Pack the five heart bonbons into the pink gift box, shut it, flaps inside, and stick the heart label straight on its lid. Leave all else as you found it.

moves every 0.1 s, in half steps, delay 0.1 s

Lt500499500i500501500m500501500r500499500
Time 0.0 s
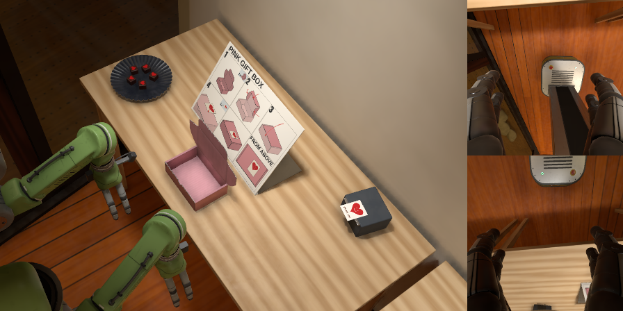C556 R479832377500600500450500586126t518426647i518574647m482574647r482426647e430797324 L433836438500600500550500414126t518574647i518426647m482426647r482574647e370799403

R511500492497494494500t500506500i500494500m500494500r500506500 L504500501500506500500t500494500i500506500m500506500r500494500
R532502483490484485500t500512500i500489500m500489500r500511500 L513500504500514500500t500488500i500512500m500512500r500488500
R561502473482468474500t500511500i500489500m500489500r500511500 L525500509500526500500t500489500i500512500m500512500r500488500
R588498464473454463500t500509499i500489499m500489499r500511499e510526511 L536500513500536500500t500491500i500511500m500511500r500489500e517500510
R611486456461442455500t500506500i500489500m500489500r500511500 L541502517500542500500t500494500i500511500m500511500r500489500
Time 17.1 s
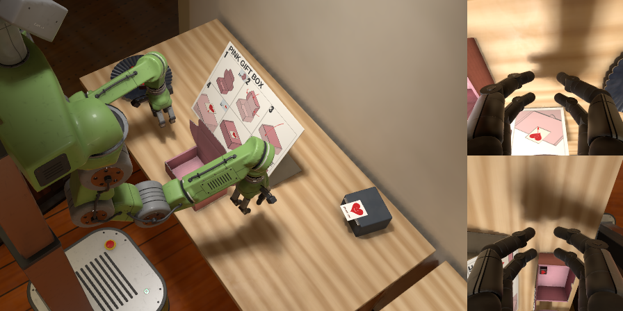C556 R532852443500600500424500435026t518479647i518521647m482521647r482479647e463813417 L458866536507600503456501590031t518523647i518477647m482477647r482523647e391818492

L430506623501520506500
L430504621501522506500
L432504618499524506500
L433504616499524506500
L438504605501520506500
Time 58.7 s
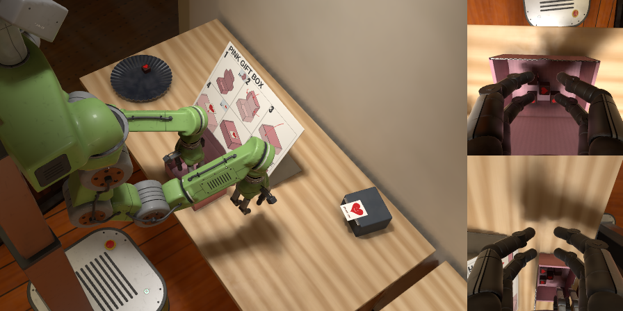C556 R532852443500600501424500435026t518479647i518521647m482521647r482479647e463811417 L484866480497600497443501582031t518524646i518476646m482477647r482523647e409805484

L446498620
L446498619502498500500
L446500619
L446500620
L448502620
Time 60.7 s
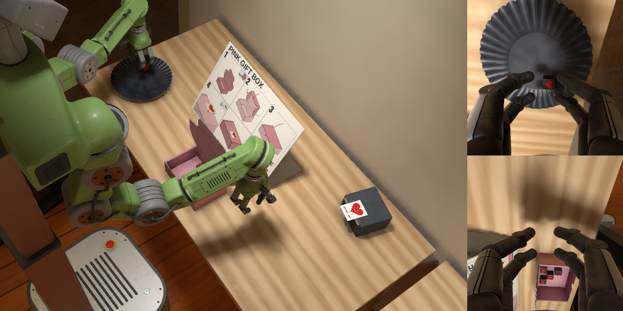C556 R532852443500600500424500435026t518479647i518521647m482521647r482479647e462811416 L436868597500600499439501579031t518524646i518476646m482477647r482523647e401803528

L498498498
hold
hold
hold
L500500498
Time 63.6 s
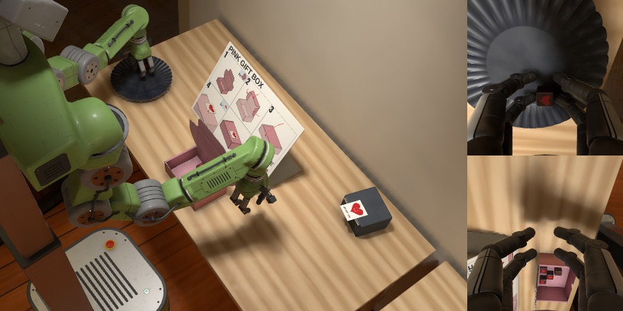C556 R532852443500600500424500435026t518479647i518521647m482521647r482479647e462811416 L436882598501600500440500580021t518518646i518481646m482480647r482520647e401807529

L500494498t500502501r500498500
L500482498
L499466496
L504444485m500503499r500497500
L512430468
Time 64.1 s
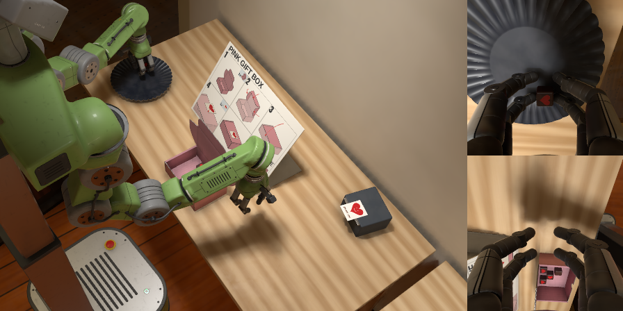C556 R532852443500600500424500435026t518479647i518521647m482521647r482479647e462811416 L436879598500600500440500580020t518518646i518482646m482480647r482520647e401806529

L525440434498502502500r500496499
L541462401m500504499
L548482382496502503500r500495498
L550490378496502503500e497514432
L548494378496502503500r500495499e495512436
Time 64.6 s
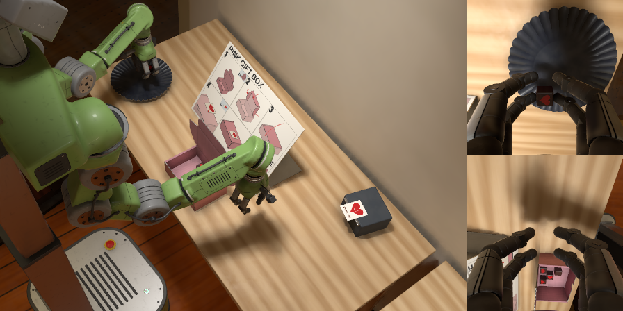C556 R532852443500600500424500435026t518479647i518521647m482521647r482479647e462811416 L445867576499600500441499581020t518518646i518482646m482480647r482520647e400808512

L548498378m500505499r500495499e494510442
L548498378496502501500
L548498378
L550496378496500501500m500506498r500494498
L550496378496500503500
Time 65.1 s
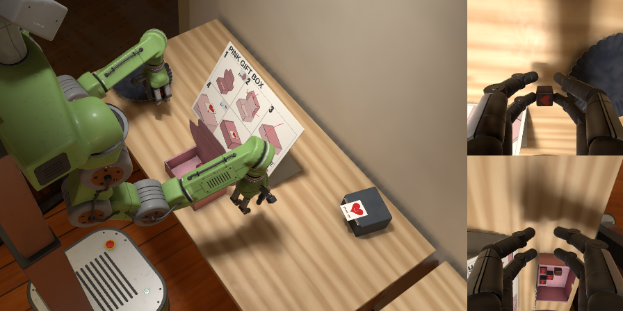C556 R532852443500600500424500435026t518479647i518521647m482521647r482479647e462811416 L456866548498600500442499582020t518518646i518482646m482480647r482519647e398809500

L548496376
L546498379496502501500m500506498
L544498383m500507498r500494498
L545498385
L541498387
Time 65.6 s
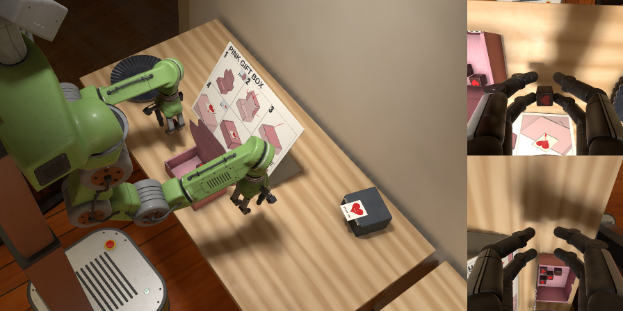C556 R532852443500600500424500435026t518479647i518521647m482521647r482479647e462811416 L468865518497600499443499582020t518518646i518482646m482481647r482519647e398807491

L540498392498502500500r500493498
L538498396
L537498402m500508498
L529500419
L520500439
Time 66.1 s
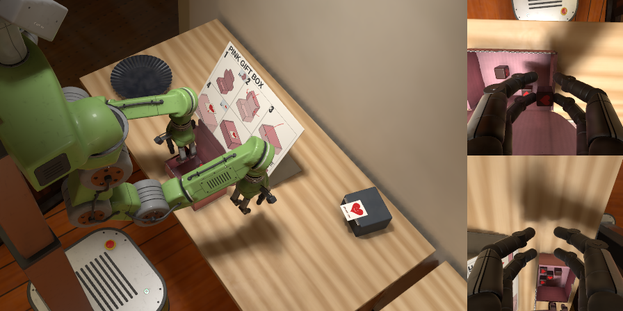C556 R532852443500600500424500435026t518479647i518521647m482521647r482479647e462811416 L479865490496600499443499582020t518518646i518482646m482481647r482519647e404805486

L510500466m500508498
L500498488498500500500r500492497
hold
hold
Lm500509497
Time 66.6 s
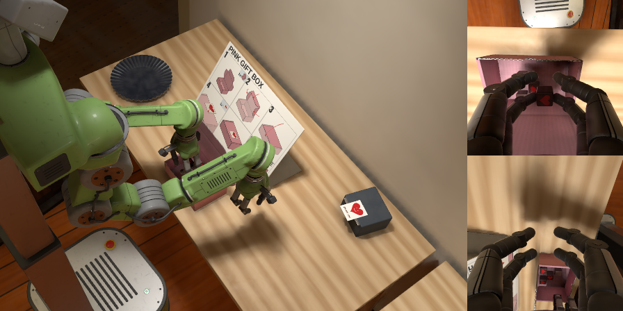C556 R532852443500600500424500435026t518479647i518521647m482521647r482479647e462811416 L482865482496600498443499582020t518518646i518482646m482481647r482519647e407804484

hold
hold
L496498503
Lm500509497
hold
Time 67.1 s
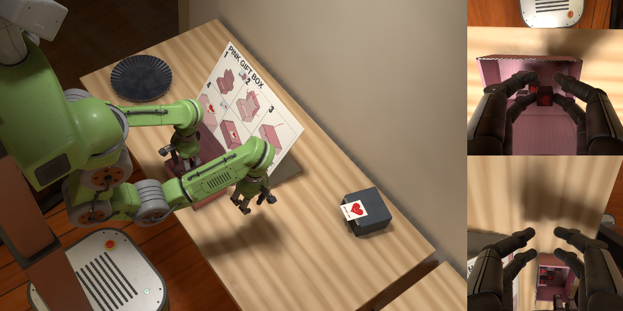C556 R532852443500600500424500435026t518479647i518521647m482521647r482479647e462811416 L482865482496600497443500582020t518518646i518482646m482481647r482519647e407804484

Lr500491498
Lm500510497
L498510500
L498528500
L496544499
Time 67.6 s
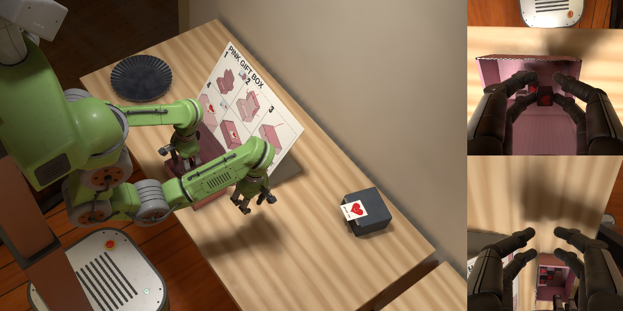C556 R532852443500600500424500435026t518479647i518521647m482521647r482479647e462811416 L482865482496600497443500582020t518518646i518482646m482481647r482519647e407804484

L495554497r500490497
Re500498500 L493556495e496528499
L492550497
L494538497r500490496
L496530499
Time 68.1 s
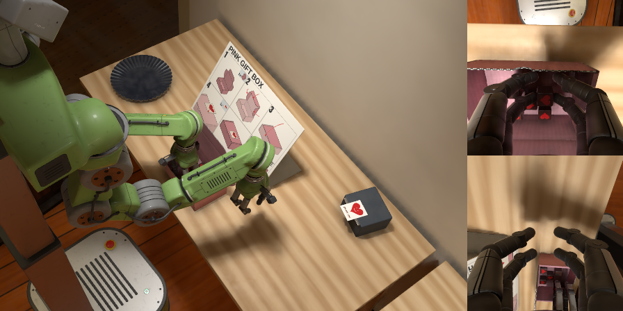C556 R532852443500600500424500435026t518479647i518521647m482521647r482479647e462810416 L481880482495600497443499582020t518518646i518482646m482481647r482519647e407810484

L496520501r500489496
hold
L498500500
Lm500510496
hold
Lt500506500i500494500m500504497r500495497
Lm500503497r500497497
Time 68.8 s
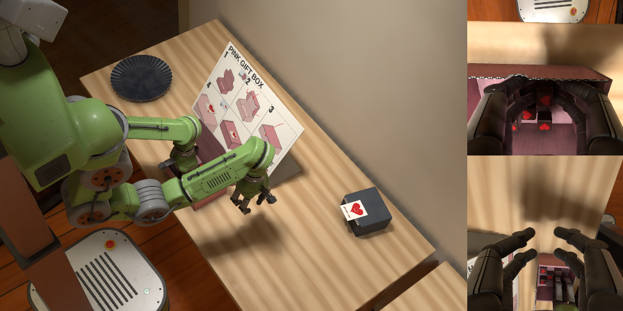C556 R532852443500600500424500435026t518479647i518521647m482521647r482479647e462810416 L481883482496600498443500582020t518518646i518482646m482481646r482519647e406811484

Lm500502497
Lm500502498r500498498
Lm500501499r500499499
Lm500501500
Lm500500501r500500501
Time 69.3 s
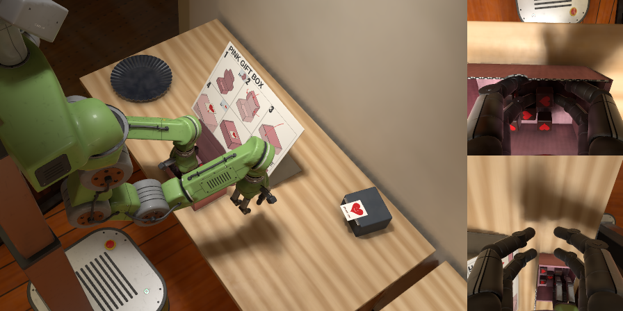C556 R532852443500600500424500435026t518479647i518521647m482521647r482479647e462810416 L481883481496600497443500582032t518524646i518476646m482480645r482520645e406811484

Lm500499501r500501501
Lr500501501
Lm500499500r500502500
Lm500498501r500503501
Lt500502500i500498500m500496501r500504501
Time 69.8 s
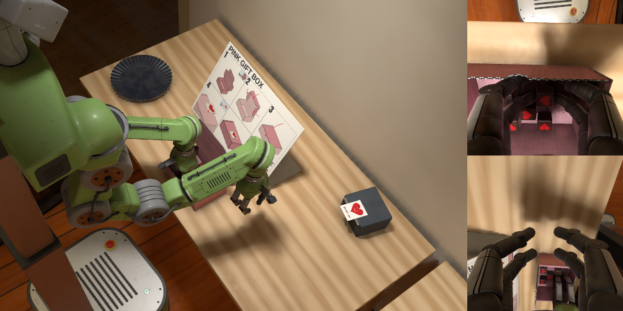C556 R532852443500600500424500435026t518479647i518521647m482521647r482479647e462810416 L481883481496600497443500582032t518524646i518476646m482478646r482522646e406811484

Lt500503500i500497500m500495501r500505501
hold
hold
hold
hold
L498478500
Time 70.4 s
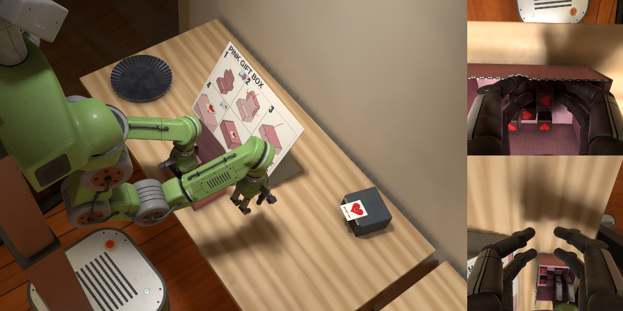C556 R532852443500600500424500435026t518479647i518521647m482521647r482479647e462810416 L481883481496600498443500582038t518527646i518473646m482474647r482526647e406811484

L498452500
L496424503
L491410511500500498500
L477416539501500496500
L461432568505500495500
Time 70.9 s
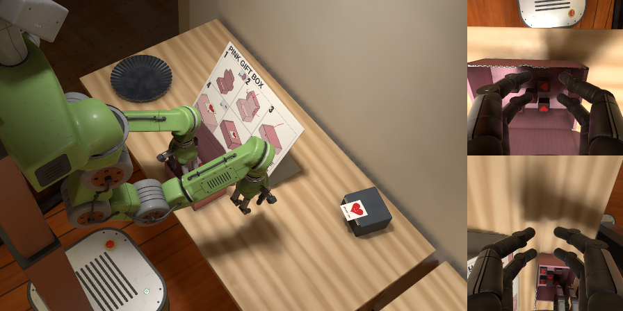C556 R532852443500600500424500435026t518479647i518521647m482521647r482479647e462810416 L480870482497600498443500582038t518527646i518473646m482474647r482527647e405807484

L446452588503500495500
L438468595502502498500
L437478598502508500500
L443478597504518501500
L459474586506536501500
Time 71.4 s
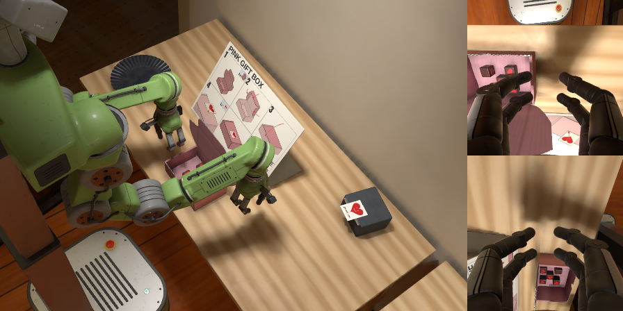C556 R532852443500600500424500435026t518479647i518521647m482521647r482479647e462810416 L468858504501600499445501584038t518527646i518473646m482473647r482527647e392805487

L478472572506554501500
L489470568508568499500
L493470568510574499500
L493468568510576499500
L493468566510578499500
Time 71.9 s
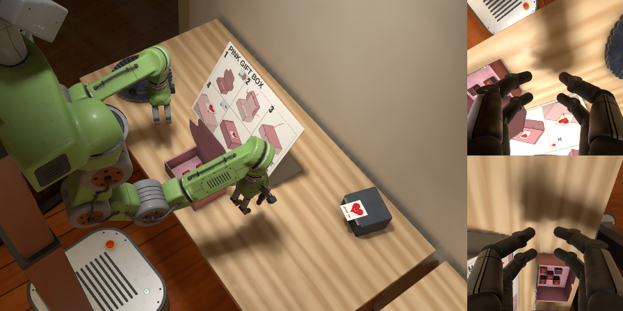C556 R532852443500600500424500435026t518479647i518521647m482521647r482479647e462810416 L462850525503600504498496600038t518527646i518473646m482473647r482527647e393806491

L493466568510578499500
L495466567510578499500
L495466565510578499500
L495468563508576499500
L493474553508564499500
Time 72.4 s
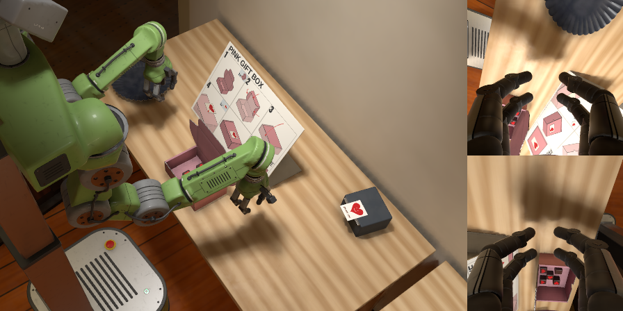C556 R532852443500600500424500435026t518479647i518521647m482521647r482479647e462810416 L461842541509599507558489581038t518527646i518473646m482473647r482527647e396807496

L494480541506548499500
L497486523504528499500
hold
L498498498
hold
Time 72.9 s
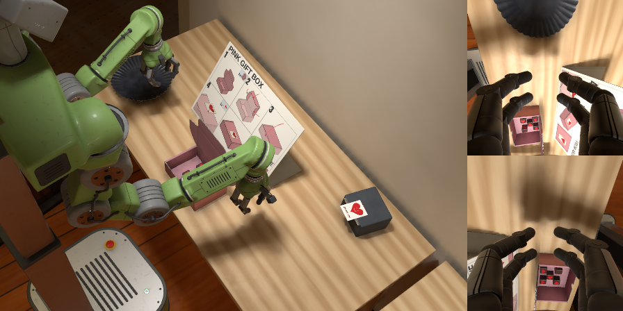C556 R532852443500600500424500435026t518479647i518521647m482521647r482479647e462810416 L461838551512599507583486554038t518527646i518473646m482473647r482527647e399807501

hold
hold
B499497500
B494488501
B487474501
